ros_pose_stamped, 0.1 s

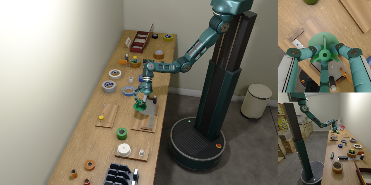R 652 -73 157, 33 -4 -94, -42 -90 -11, 19, tips 0 -17 152, 16 9 152, -16 9 152. Base. Camera 1379 881 1290, -45 -60 -66, -80 59 1
pose: {position: {x: 0.6521, y: -0.0734, z: 0.1574}, orientation: {x: -0.961, y: 0.222, z: -0.165, w: 0.017}}
gripper: {position: 0.0193}
thumb: {thumb_x: 0.0000, thumb_y: -0.0173, thumb_z: 0.1523}
index: {index_x: 0.0158, index_y: 0.0091, index_z: 0.1520}
middle: {middle_x: -0.0158, middle_y: 0.0091, middle_z: 0.1524}
base: {forward: 0.0000, left: 0.0000, turn_left: 0.000}

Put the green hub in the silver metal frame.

pose: {position: {x: 0.6525, y: -0.0725, z: 0.1574}, orientation: {x: -0.960, y: 0.225, z: -0.166, w: 0.016}}
gripper: {position: 0.0048}
thumb: {thumb_x: 0.0000, thumb_y: -0.0106, thumb_z: 0.1493}
index: {index_x: 0.0090, index_y: 0.0043, index_z: 0.1491}
middle: {middle_x: -0.0087, middle_y: 0.0021, middle_z: 0.1484}
base: {forward: 0.0000, left: 0.0000, turn_left: -0.085}
